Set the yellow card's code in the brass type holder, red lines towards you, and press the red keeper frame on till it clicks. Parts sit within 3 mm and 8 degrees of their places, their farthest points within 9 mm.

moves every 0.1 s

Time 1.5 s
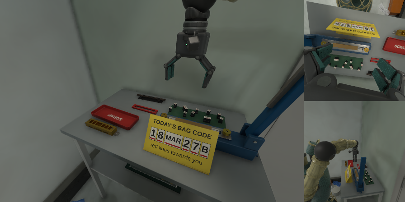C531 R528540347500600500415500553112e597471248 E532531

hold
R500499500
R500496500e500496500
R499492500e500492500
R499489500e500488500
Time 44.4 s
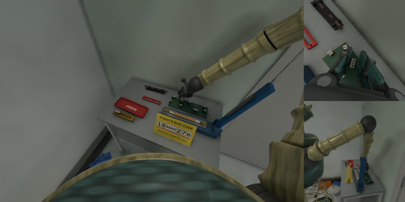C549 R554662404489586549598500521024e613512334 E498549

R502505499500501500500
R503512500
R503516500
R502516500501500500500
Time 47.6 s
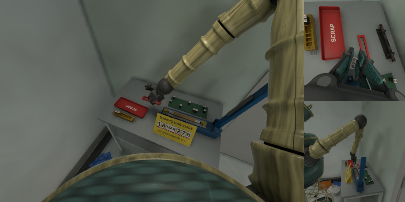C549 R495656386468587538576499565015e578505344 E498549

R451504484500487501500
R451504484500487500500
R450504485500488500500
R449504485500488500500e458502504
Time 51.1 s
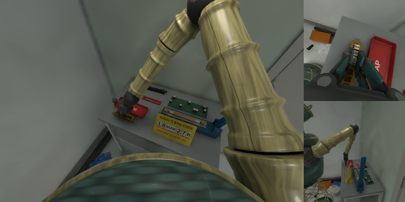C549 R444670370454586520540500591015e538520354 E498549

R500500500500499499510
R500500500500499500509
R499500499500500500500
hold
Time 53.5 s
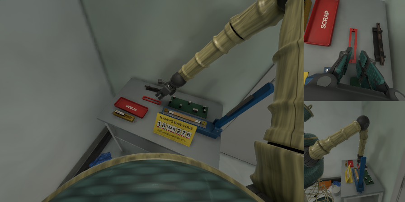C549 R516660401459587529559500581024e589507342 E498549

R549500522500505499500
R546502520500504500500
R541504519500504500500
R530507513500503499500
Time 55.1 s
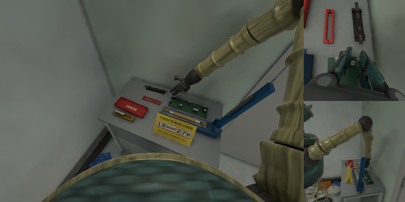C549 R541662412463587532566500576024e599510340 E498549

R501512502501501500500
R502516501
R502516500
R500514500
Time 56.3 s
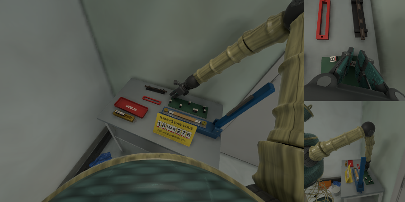C549 R541673413463587533566500575016e604520344 E498549

hold
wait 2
R500490500
R499479499
R492468496500499500500
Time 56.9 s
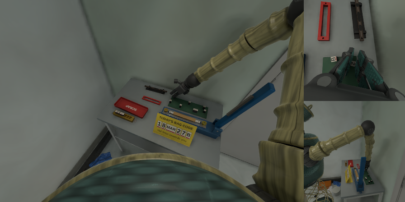C549 R541670413463586533566500575015e603516342 E498549

R483464491
R469474484500497500500
R457489479499495500500
R451498476499495500500
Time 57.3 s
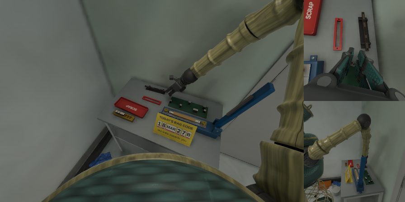C549 R529658407461587532563500578015e595506340 E498549

R449501475500495500500
R449501474500495500500
R449501474500495500500
R449501475500495500500e473501509
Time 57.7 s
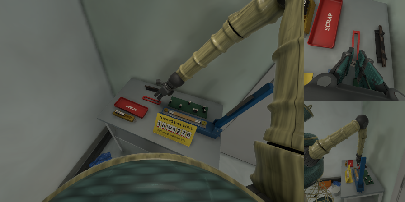C549 R507658396460587529557500582015e584506343 E498549

R449501475500495501500e471502509
R450501475500495501500e470502508
R450501474500495500500e468503507
R450501475500495500500e467504507
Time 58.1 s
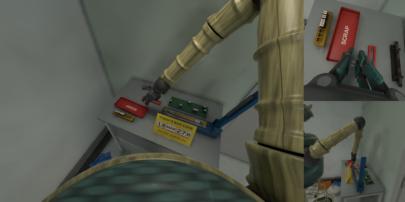C549 R485659385457587526551499586015e570506346 E498549

R450501475500495500500
R450501475500495500500
R450501475500495501500
R454503477500495501500
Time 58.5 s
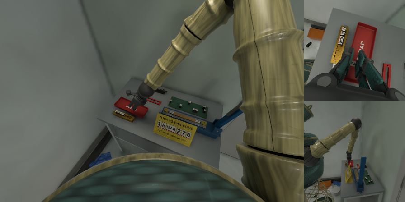C549 R464659374456587523545499589015e554508349 E498549

R460505480500496500500
R471507486500497500500
R482507491
R492504495499499501500
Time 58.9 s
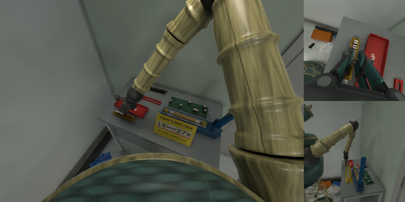C549 R451662367455587521541499591015e543511350 E498549

hold
hold
R500500500
hold
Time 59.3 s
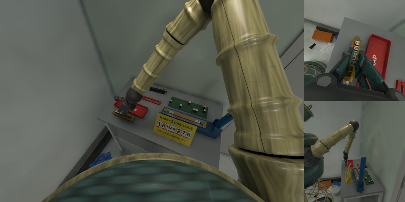C549 R450662367454587520540500592015e543512350 E498549

hold
R501500500
hold
hold
hold
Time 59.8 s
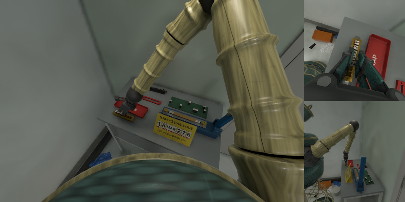C549 R450663367454587520540500592015e543512350 E498549

R501503500501500500500
R501506500
R500508500
R500509500
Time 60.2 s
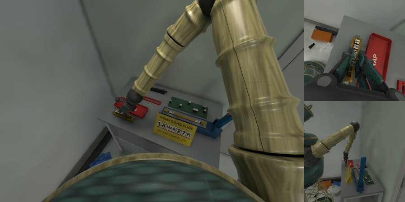C549 R450665367454586520540500592015e544514352 E498549

R500509500e499508504
R500508500
R500508500
R500508500
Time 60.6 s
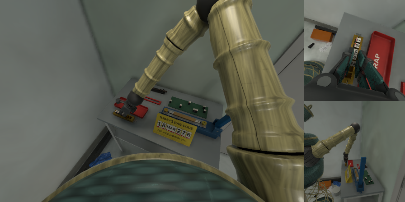C549 R450668367454586520540500592015e544518354 E498549

R500507500
R500505500
hold
hold
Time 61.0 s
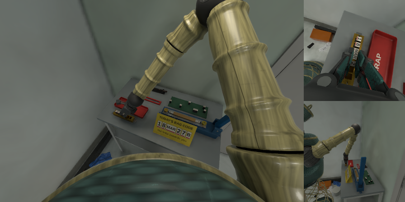C549 R450670367454586521540500592015e545520355 E498549

R500502501500500500510
R500501500500500500509
R500501500
hold
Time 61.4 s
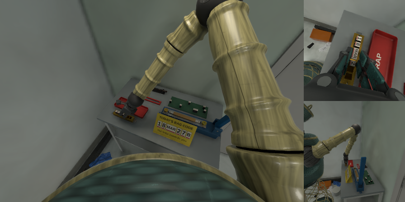C549 R450671367454586521540500592024e545521355 E498549

hold
hold
R500490500
R503480500500499500500
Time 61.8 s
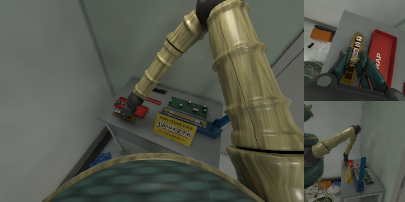C549 R450669367454586520540500592024e545519354 E498549

R516474501500495500500
R531475501500491500500
R544482503499488500500
R553489503499485500500
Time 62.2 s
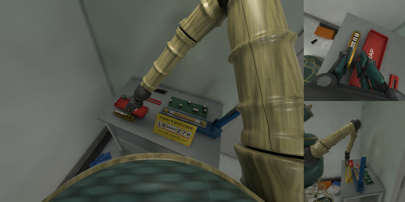C549 R460660368452586517532499595024e555508349 E498549

R556493503500484499500
R556494503500484499500
R556494502499485500500
R557494503499485500500
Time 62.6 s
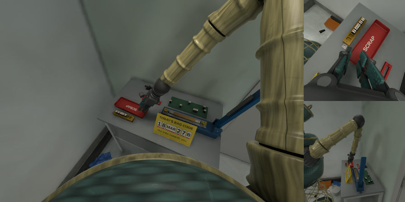C549 R486656369450586504507500600024e574503344 E498549

R557494503500484499500
R557494503500484499500e533493485
R555495503500484499500e533496486
R556497503500484499500
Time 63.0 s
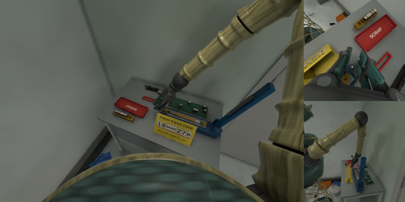C549 R511653370450586492483499599024e590500337 E498549

R558498504499484499500
R557500503499485499500
R556503504500485499500
R557505503500484499500
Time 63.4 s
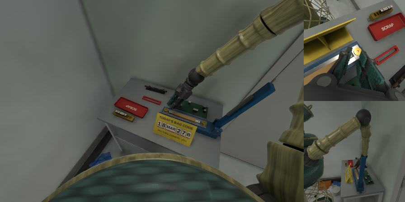C549 R535653372454587481462499592024e603501332 E498549

R557507504500484499500e525510494
R557508504500484499500e524512496
R557508503500485499500e521512496
R557508503500485499500e520512496
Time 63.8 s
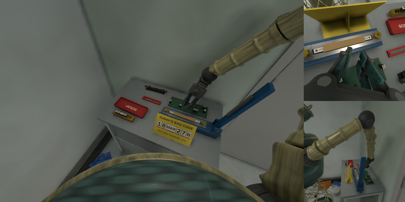C549 R559656374459587472441499581024e614506329 E498549

R556508503500484499500e518513497
R556508504500484499500e516512498
R552509503502486497500e513509497
R546510502504487496500e509505497
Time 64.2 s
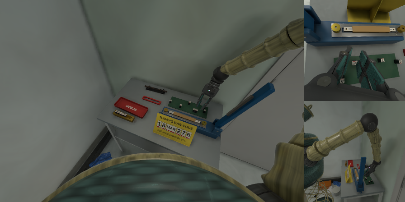C549 R583660375468588464425499566024e622511327 E498549

R534509501505490497500
R522508501504494497500
R510505500502497498500
hold
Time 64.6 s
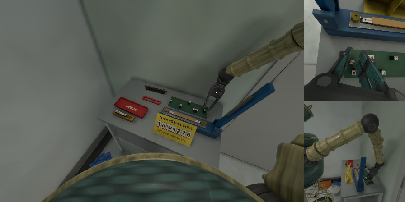C549 R594663375474590466419498558024e624512326 E498549

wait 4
R499499500
hold
hold
hold
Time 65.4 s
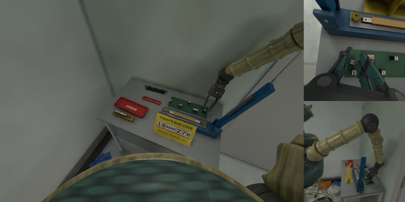C549 R594663375474591466419499558024e624512327 E498549

R498505500
R497511501
R498515501
R499516501
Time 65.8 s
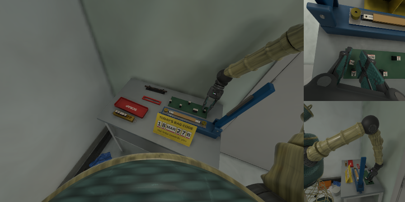C549 R593666376474591466419499558024e623515329 E498549

R499515500
R499511500
R499507500
R499504500
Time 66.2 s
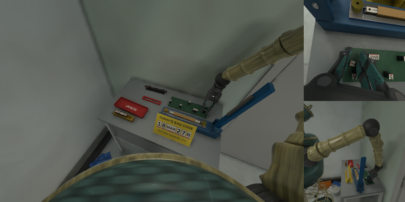C549 R593672376474590466419499558024e623518331 E498549

hold
hold
R500499500500499500486
hold
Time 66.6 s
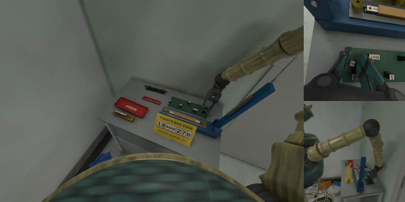C549 R593673376474590466418499558022e623519332 E498549

hold
hold
hold
hold
R499491499501501499500
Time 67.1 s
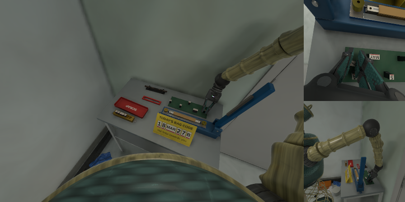C549 R593673376475590466418499557015e623519332 E498549

R497481499501501498500
R492469499500502498500
R484465498498504500500e496477487
R469471497498508501500
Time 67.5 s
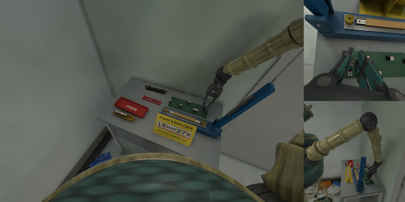C549 R590661375475591467420500561015e621509327 E498549

R456482497499512501500
R449488496500514500500
R447489496500514500500
R447489496500515501500e481487502
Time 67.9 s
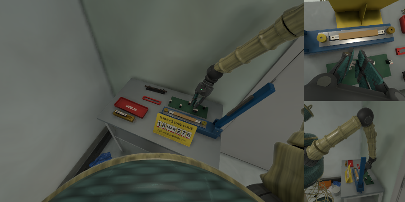C549 R566654374468591473435500576015e612502328 E498549

R448489496500515501500e482488501
R449490496500515501500e480488501
R448490496500515500500e477488502
R447490496500514500500e476489503
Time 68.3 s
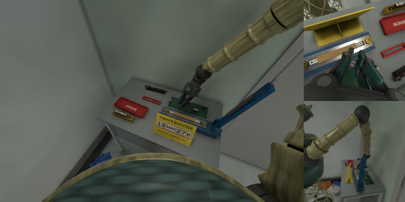C549 R544650372463591480454500589015e601496329 E498549

R447491496500514501500e474489504
R448495497500515501500e472492505
R448498497500515501500
R447499496501515501500
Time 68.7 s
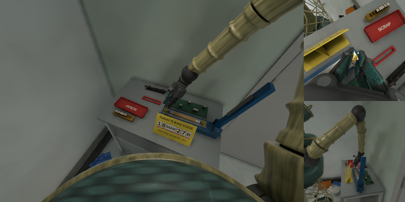C549 R521648370459591489474500597015e588492331 E498549

R447500496501515501500
R447503496500515500500
R447507496500515500500
R448511497501515501500
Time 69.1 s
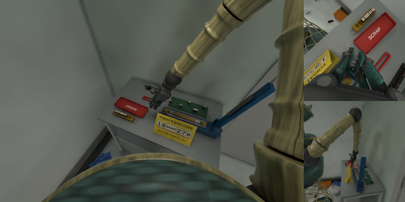C549 R501650368458591497493500600015e572491335 E498549

R449512497501515501500
R450512497500514501500
R448513497500514501500
R447513497501515500500
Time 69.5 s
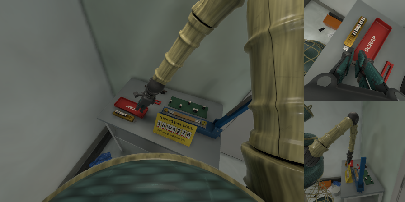C549 R476656367458591507518500598015e555496340 E498549

R449513497501515500500
R453512497500514501500
R459511497500512501500
R470510499501509501500
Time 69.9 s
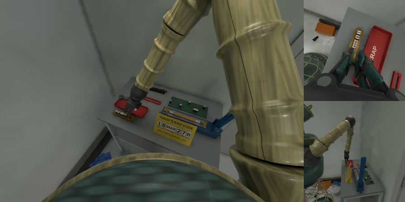C549 R458661365460590515537500593015e537501343 E498549

R480508499501506500500
R490504499
hold
hold
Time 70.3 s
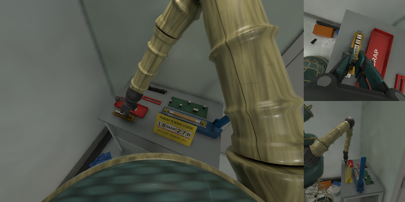C549 R454662365461590517540500592015e532503343 E498549

hold
R501502501
R501505501501500500500e503506505
R501508501e504509507
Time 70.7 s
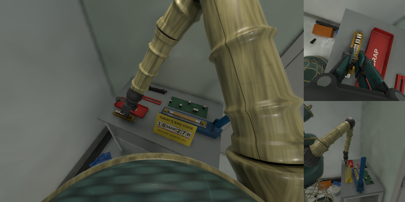C549 R454664365461590518540499592015e533505344 E498549

R501510500501500501500e503511508
R500510499e502511507
R500508500e502509506
R500507500e501508505
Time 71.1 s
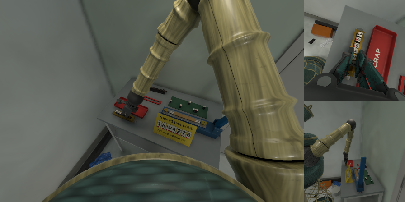C549 R454668365460590519540499592015e533509347 E498549

R500508500e501508505
R500507500e502509505
R500505500e501505503
Re500502501
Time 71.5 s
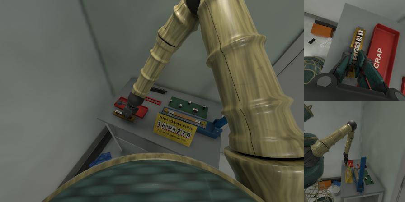C549 R454670365460590519540499592015e534512349 E498549

hold
hold
hold
R500502500500500499510
R500502500500500499509
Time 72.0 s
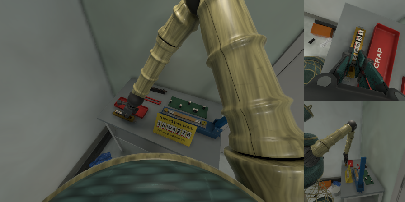C549 R454670365460590519540499592018e533511349 E498549

hold
hold
hold
hold
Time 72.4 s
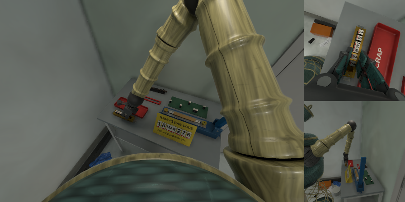C549 R454671365461590519540499592024e533511349 E498549

hold
R500490500
R503481501499500501500
R513476505499499501500
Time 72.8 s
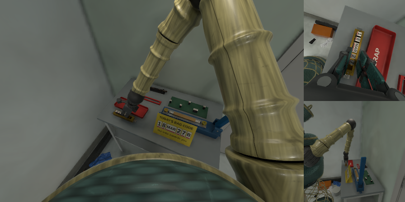C549 R455666366460590518540500592024e534508347 E498549

R525478511
R536484518500498501500
R542493520500498502500
R546498521500498501500
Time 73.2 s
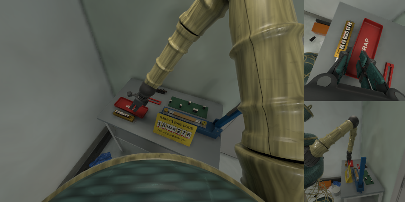C549 R471660373458589517537500593024e549503345 E498549

R546499520500498501500
R546499520501498501500
R546500520501498501500
R546500521500498501500
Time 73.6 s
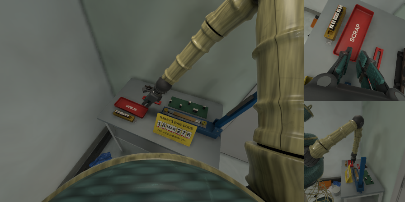C549 R492660382456588516534500594024e569504345 E498549

R546499522500498501500
R545499522501498500500
R546499521501498500500
R546499521500498501500
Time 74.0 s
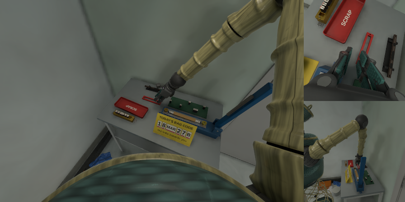C549 R512659392454588515531500595024e585505343 E498549

R545500520500498501500
R542503519501498501500
R536505516501498500500
R527507512500499500500
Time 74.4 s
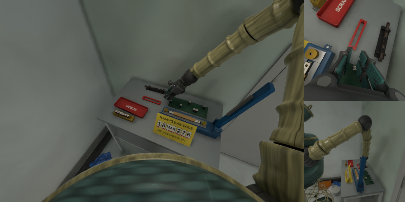C549 R529661399453587514528500596024e597509340 E498549

R516506508500499500500
R507504504
hold
hold
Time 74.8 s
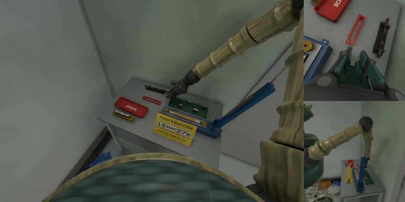C549 R532662401452587514528500596024e600511340 E498549

hold
R501505501
R502511503
R501515503
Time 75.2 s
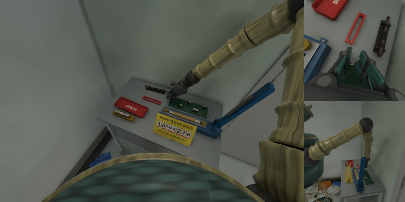C549 R533665402452587514528500596024e600513342 E498549

R500516501
R500514500
R500511500
R500507500
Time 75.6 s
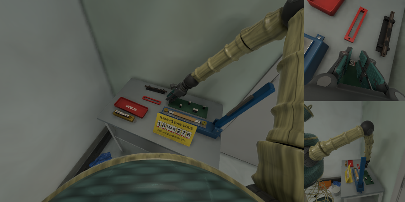C549 R533671402452587514528500596024e601518344 E498549

R499505500
hold
hold
R500499499501500500486
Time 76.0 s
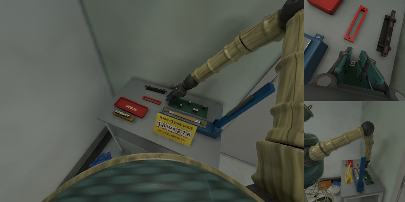C549 R533672402452587514528500596024e601519345 E498549

hold
hold
hold
hold
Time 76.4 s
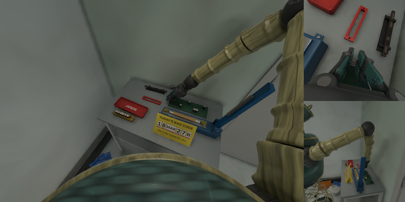C549 R533672402452587515528499596015e602519344 E498549

hold
R500490500e501493496
R499479500499500500500e499484492
R495471497499496500500e494477490
